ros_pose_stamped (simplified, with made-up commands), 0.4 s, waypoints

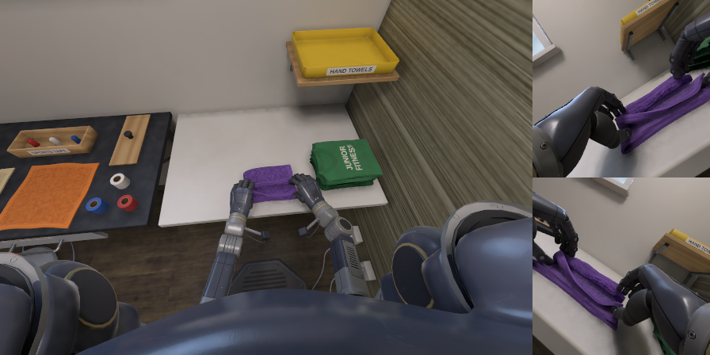R 430 -150 837, 63 31 -72, 69 21 69, 29, tips 15 25 124, 21 69 125, 4 68 125, -12 67 122, -28 71 109. L 428 15 837, 66 -23 -71, -71 11 -70, 31, tips 15 -25 124, 21 -71 126, 4 -70 125, -13 -69 122, -28 -70 110. Base. Head -6 60. Camera 98 -8 1511, 50 -5 -87, -11 -99 0
right_pose: {position: {x: 0.4300, y: -0.1500, z: 0.8367}, orientation: {x: 0.536, y: 0.755, z: 0.331, w: 0.180}}
right_gripper: {position: 0.0288}
right_thumb: {thumb_x: 0.0152, thumb_y: 0.0246, thumb_z: 0.1241}
right_index: {index_x: 0.0208, index_y: 0.0686, index_z: 0.1251}
right_middle: {middle_x: 0.0041, middle_y: 0.0683, middle_z: 0.1252}
right_ring: {ring_x: -0.0123, ring_y: 0.0666, ring_z: 0.1218}
right_little: {little_x: -0.0281, little_y: 0.0708, little_z: 0.1094}
left_pose: {position: {x: 0.4285, y: 0.0151, z: 0.8369}, orientation: {x: -0.583, y: 0.719, z: -0.321, w: 0.201}}
left_gripper: {position: 0.0307}
left_thumb: {thumb_x: 0.0148, thumb_y: -0.0245, thumb_z: 0.1241}
left_index: {index_x: 0.0208, index_y: -0.0707, index_z: 0.1256}
left_middle: {middle_x: 0.0041, middle_y: -0.0698, middle_z: 0.1248}
left_ring: {ring_x: -0.0131, ring_y: -0.0690, ring_z: 0.1220}
left_little: {little_x: -0.0282, little_y: -0.0698, little_z: 0.1096}
base: {forward: 0.0000, left: 0.0000, turn_left: 0.000}
head: {pan: -0.106, tilt: 1.048}

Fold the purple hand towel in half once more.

right_pose: {position: {x: 0.4280, y: -0.1497, z: 0.8427}, orientation: {x: 0.537, y: 0.757, z: 0.328, w: 0.175}}
right_gripper: {position: 0.0323}
right_thumb: {thumb_x: 0.0153, thumb_y: 0.0226, thumb_z: 0.1248}
right_index: {index_x: 0.0208, index_y: 0.0706, index_z: 0.1251}
right_middle: {middle_x: 0.0041, middle_y: 0.0703, middle_z: 0.1252}
right_ring: {ring_x: -0.0122, ring_y: 0.0701, ring_z: 0.1212}
right_little: {little_x: -0.0279, little_y: 0.0723, little_z: 0.1091}
left_pose: {position: {x: 0.4265, y: 0.0153, z: 0.8429}, orientation: {x: -0.583, y: 0.721, z: -0.319, w: 0.197}}
left_gripper: {position: 0.0266}
left_thumb: {thumb_x: 0.0159, thumb_y: -0.0324, thumb_z: 0.1228}
left_index: {index_x: 0.0208, index_y: -0.0700, index_z: 0.1245}
left_middle: {middle_x: 0.0048, middle_y: -0.0711, middle_z: 0.1247}
left_ring: {ring_x: -0.0124, ring_y: -0.0689, ring_z: 0.1213}
left_little: {little_x: -0.0271, little_y: -0.0706, little_z: 0.1091}
base: {forward: 0.0007, left: 0.0003, turn_left: 0.000}
